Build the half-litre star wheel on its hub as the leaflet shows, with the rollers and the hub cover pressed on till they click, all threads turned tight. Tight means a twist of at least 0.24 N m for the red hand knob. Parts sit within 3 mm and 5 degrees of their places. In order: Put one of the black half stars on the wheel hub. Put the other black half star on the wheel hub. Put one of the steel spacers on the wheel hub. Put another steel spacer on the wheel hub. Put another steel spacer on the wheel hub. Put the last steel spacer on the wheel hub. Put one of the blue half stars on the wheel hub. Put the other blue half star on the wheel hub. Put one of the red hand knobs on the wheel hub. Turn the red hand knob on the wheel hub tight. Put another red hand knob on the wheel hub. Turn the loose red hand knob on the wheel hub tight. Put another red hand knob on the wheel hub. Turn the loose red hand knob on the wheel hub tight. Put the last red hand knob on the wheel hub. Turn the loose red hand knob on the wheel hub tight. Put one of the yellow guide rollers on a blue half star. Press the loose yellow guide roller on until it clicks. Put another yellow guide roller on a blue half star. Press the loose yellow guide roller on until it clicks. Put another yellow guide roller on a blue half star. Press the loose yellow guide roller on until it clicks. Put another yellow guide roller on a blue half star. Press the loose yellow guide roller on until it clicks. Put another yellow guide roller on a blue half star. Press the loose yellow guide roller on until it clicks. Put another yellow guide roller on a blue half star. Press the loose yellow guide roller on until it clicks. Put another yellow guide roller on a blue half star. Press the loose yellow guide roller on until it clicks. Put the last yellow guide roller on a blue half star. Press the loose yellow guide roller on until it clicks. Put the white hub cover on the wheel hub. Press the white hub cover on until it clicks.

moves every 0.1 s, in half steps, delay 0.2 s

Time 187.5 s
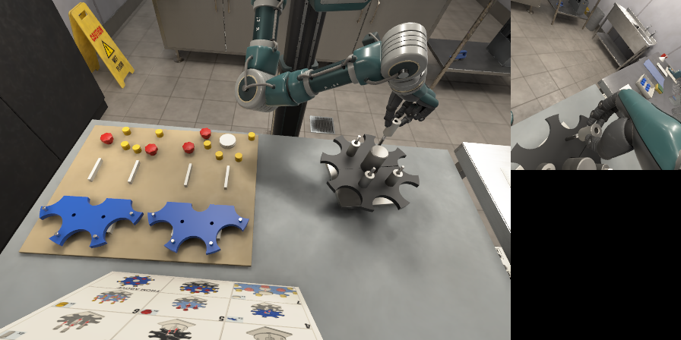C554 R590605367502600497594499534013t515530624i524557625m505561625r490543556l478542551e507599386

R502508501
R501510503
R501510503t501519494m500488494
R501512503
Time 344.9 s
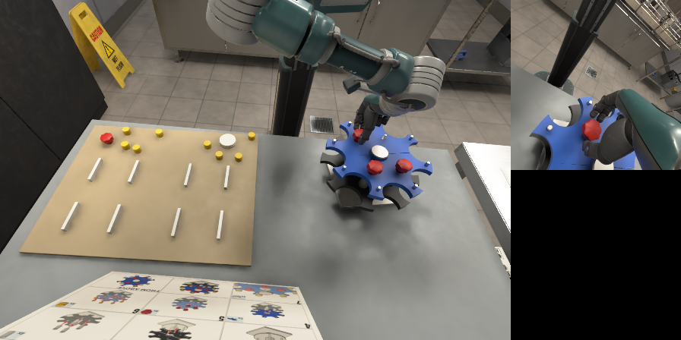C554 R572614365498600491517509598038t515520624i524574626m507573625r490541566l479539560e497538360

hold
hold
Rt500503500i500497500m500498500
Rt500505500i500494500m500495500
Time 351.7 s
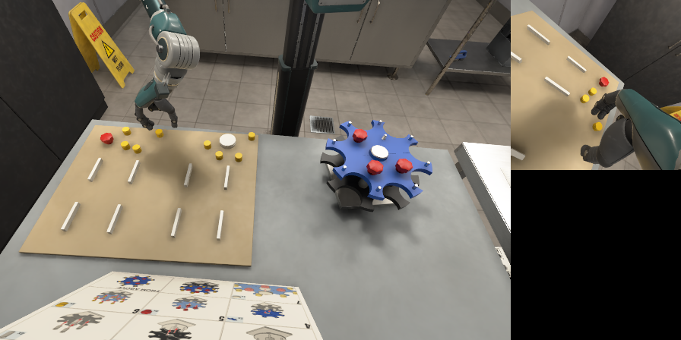C554 R437624381510600499401510507052t515513624i524580625m507581625r490540566l478539559e431542450

R362530513499524502500e501510498
R370532514499522502500
R384532513499520502500
R415530508499514502500
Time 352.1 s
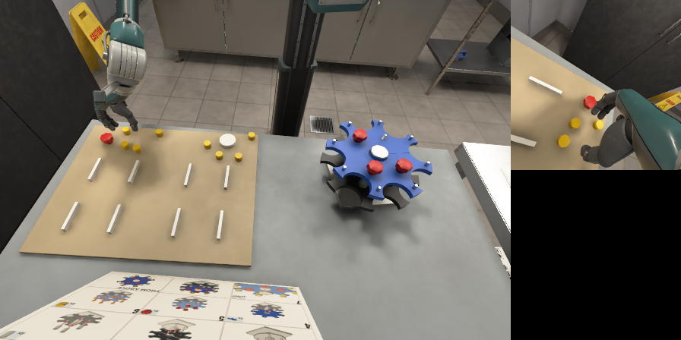C554 R407631384509600498403509524052t515513624i524580625m507581625r490540566l478539559e432543454

R452528503499508502500
R483520500499504502500
R498508499
hold
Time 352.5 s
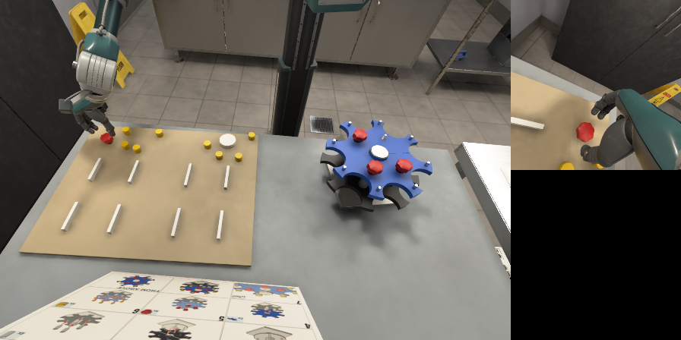C554 R391638386509600497406509533052t515513624i524580625m507581625r490540566l478539560e431543448

hold
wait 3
R504500500
hold
hold
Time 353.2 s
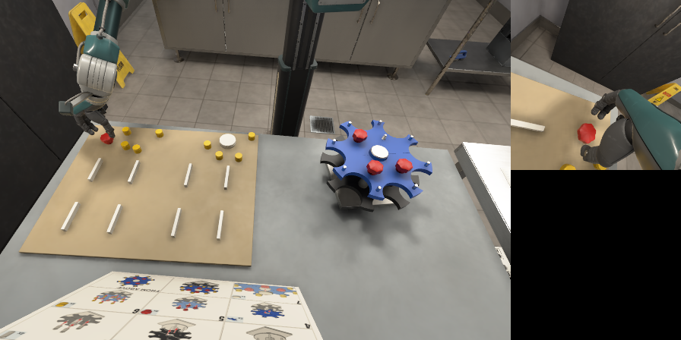C554 R391638386508600497406509533052t515513624i524580625m507581625r490540566l478539560e431543446

Ri500499500m500499500
R504510501t500505500i500495500m500495500
R506520502m500495500e499492476
R506524502t500505500i500495500m500495500e499488470
R504520501t500504500i500496500m500495500e500492472
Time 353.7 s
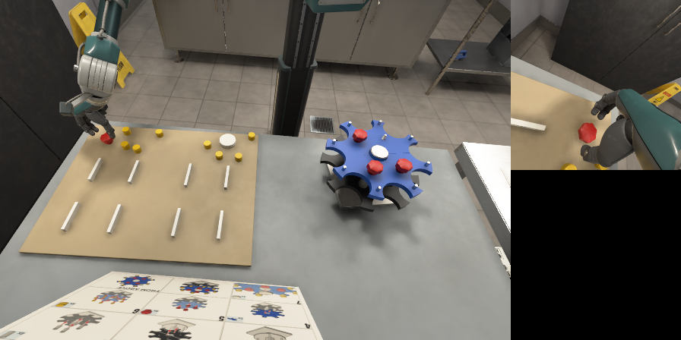C554 R392639386508600497406509533050t515514624i524579625m507579626r490540566l478539560e431543446

R504510501t500504500i500496500m500495500e500496483
Rt500504500i500496500m500495500
Rt500504500i500496500m500495500
Rt500504500i500496500m500495500
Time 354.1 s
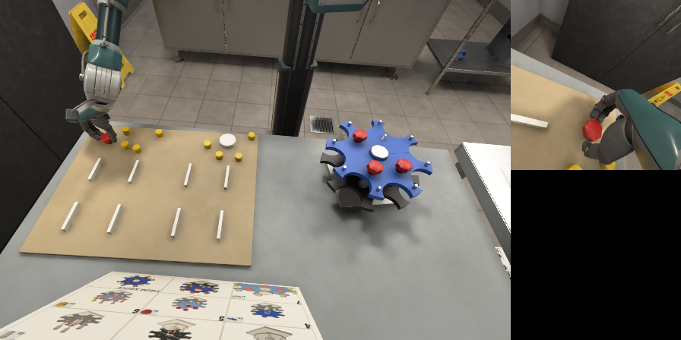C554 R392644386508600497406509533038t515520624i524573625m507572625r490540566l478539560e431541441

Rt500505500i500496500m500494500
Rt500500499i500496501m500500499
Ri500498500m500500499
Rt500509498i500498499m500495498l501500499
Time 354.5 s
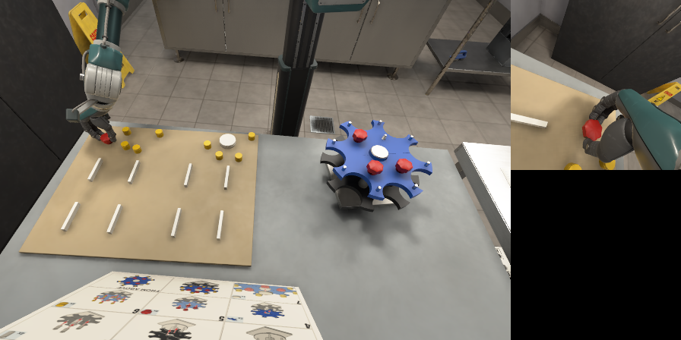C554 R392644386508600497406509533030t515523625i524568625m507568626r490540566l478539560e431541442

Rt501518497i499495498m499491498r500500497l501500497
R502496501t501514498i499497499m499493498
R502484501t501514497i499495498m500492497r500500497l501500497
R504466501i499494498r500500497l501500497e498488512
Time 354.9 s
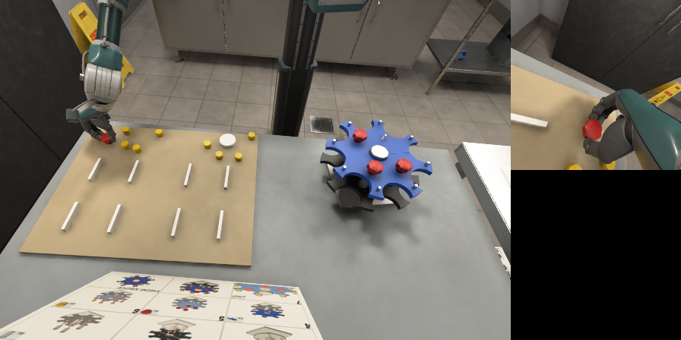C554 R392644386508600497406509533028t515524624i524567625m506567625r490540565l479539558e431541442

R506432502
R507402503500498500500r500500497l500500498
R513378501498492499500t501515496m499491497r500500497l500500498
R523370500501482498500t501517496i499493499m499490497l500501498
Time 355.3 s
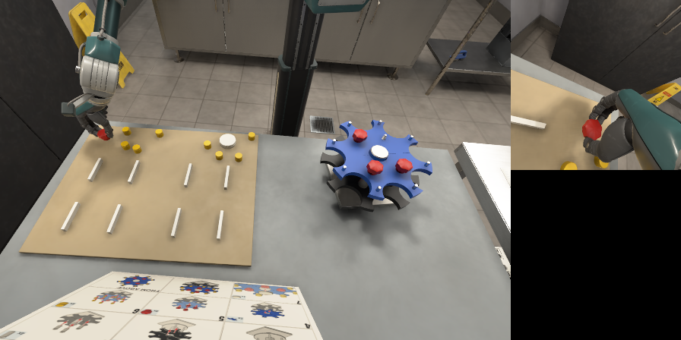C554 R392636386508600497406509533027t515525624i523567625m507567625r491540561l480539555e431539446

R543380499501468498500t501519495i499492498m499489496r499501498e510496564
R562396496500454500500t501520495i499491498m500489496l500501499
R585416492500434500500l500501499
R605434489500420500500r500501499l500501499
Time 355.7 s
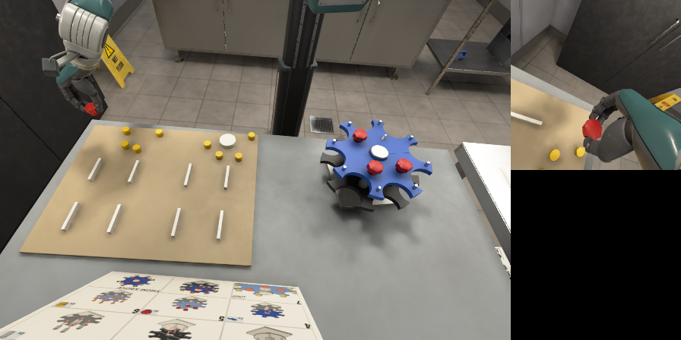C554 R397611385509600498403509521027t515525624i523567625m506567625r490540558l479540552e432537460

R616452489500412500500e520494559
R620466488500410500500e519496550
R621476487498408499500r500501499l500501499e518498541
R619484486499408497500e515494529
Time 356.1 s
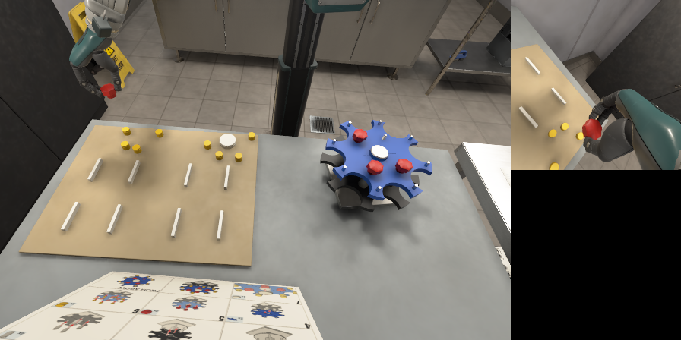C554 R416597384508600503405509469026t515525624i524567625m506567625r490541557l478541551e436535473

R618490488501408498500e510496519
R621492487501408498500e503496508
R623496487499408497500e499500497
R621498487499408497500e492494482
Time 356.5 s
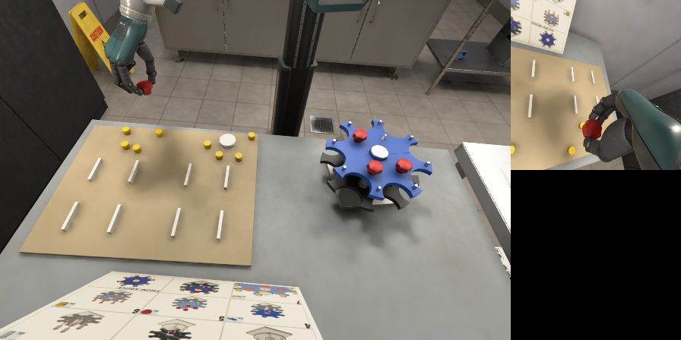C554 R440593381505600508444509418026t515525624i524567625m506567625r490542556l478542551e439534479

R621500487498410499500e486498465
R621502487500410500500e478504451
R623502487501408498500e474508434
R623504487501408498500e472510410
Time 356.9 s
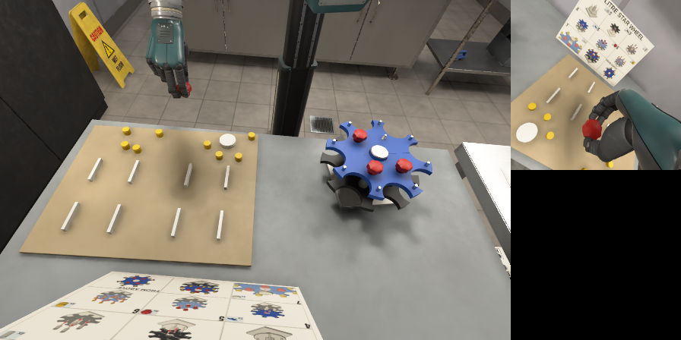C554 R464592379499600509505509401026t515525624i524567625m506567625r490542556l478542551e438533476

R623506487501408498500e473512393
R623506487501408498500e479510376
R622508489501408498500e489514363
R620506488501410498500
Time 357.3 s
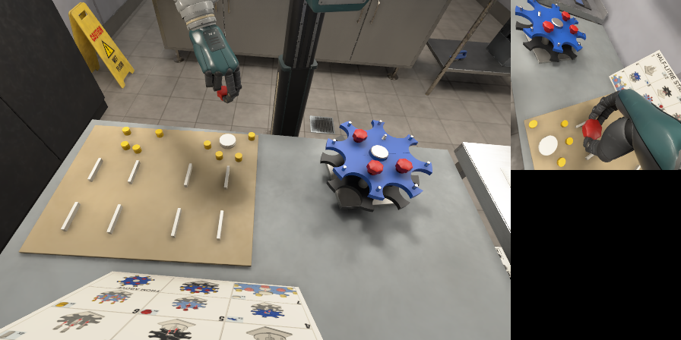C554 R489593377494600507565510424026t515525624i524567625m506567625r490542556l478542551e432535459

R619508490500410500500
R619508492500410500500
R621508493500410500500
R621508493498410499500e577512334
